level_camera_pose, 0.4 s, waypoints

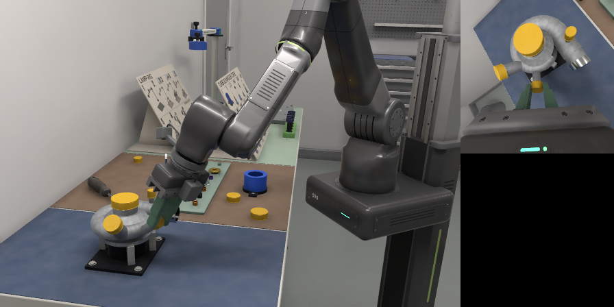R -128 398 814, -41 91 8, 60 21 77, 23. Camera 507, 1 30 95, 100 -2 0
R468599453459591508560521577023

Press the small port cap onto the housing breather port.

R469599453459591508560521578040
